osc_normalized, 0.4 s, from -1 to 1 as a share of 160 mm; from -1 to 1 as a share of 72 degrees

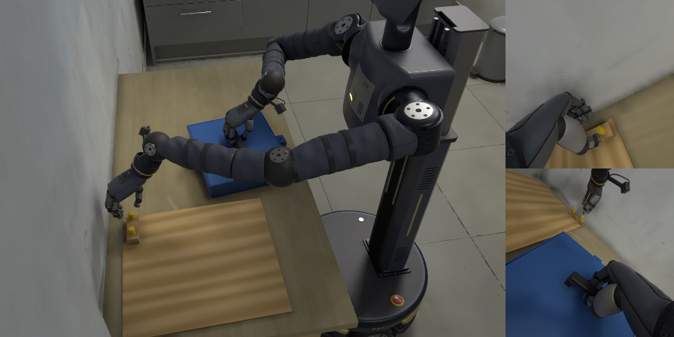R 441 -124 70, 9 2 -100, 97 22 9, 0, tips 17 41 121, 20 54 124, 5 49 122, -12 53 121, -26 60 110. L 776 101 84, 0 0 -100, -99 -15 0, 30, tips 15 -24 124, 21 -69 125, 4 -69 126, -12 -70 122, -28 -72 110. Base. Camera 595 1012 1040, -13 -72 -69, -98 17 0

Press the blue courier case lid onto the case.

[0.001, 0.005, -0.062, 0.000, 0.000, 0.000, 1.00, 0.010, 0.001, -0.001, 0.000, 0.000, 0.000, -0.003, 0.006, 0.001, 0.000, 0.000, 0.000, 0.000, 0.000, 0.000, 0.001, 0.006, 0.000, 0.000, 0.000, 0.000, 0.38, 0.000, 0.000, 0.000, 0.000, 0.000, 0.000, 0.000, 0.000, 0.000, 0.000, 0.000, 0.000, 0.000, 0.000, 0.000, 0.000, 0.000, 0.000]
